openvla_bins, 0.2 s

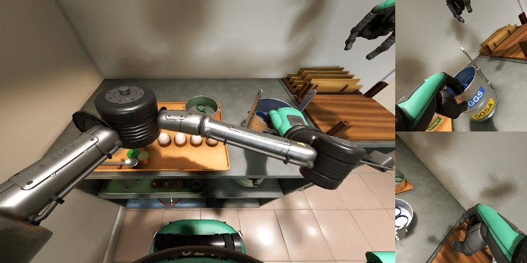R 446 -225 360, 0 62 79, -26 -76 60, 29, tips 15 16 124, 15 77 125, 6 43 74, -10 40 66, -22 39 59. L 243 -4 409, 7 25 97, -18 96 -23, 14, tips 14 -33 124, 24 -61 125, 7 -62 125, -10 -41 63, -21 -39 57. Base. Head 0 42. Camera 1244, 0 -62 -79

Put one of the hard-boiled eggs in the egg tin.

128 128 128 128 128 128 78 128 128 128 128 128 128 128 128 128 128 128 128 128 128 128 128 128 128 128 128 128 38 128 128 128 128 128 128 128 128 128 128 128 130 128 128 129 128 128 128 128 128
